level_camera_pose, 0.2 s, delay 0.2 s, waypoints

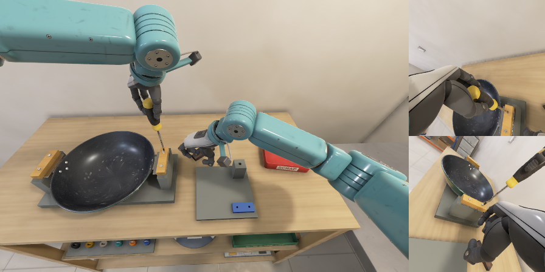R -23 435 313, 0 100 0, -90 0 44, 23, tips 16 21 106, 17 73 108, 6 44 74. L -144 276 363, 1 100 0, 77 -1 -63, 23, tips 15 -26 125, 24 -64 126, 7 -63 126. Base. Head -3 46. Camera 576, 0 72 70, 100 0 0
R494609328500600500410500544023t500500500i500500500m500500500 L464569341501600500577499437023t500500500i500500500m500500500 B500500500 E500500

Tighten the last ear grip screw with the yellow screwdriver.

R494609328500600500410500543023t500499501 L464569340500600500597500523008t502480494i498512496m499508497 B500499500 E497500
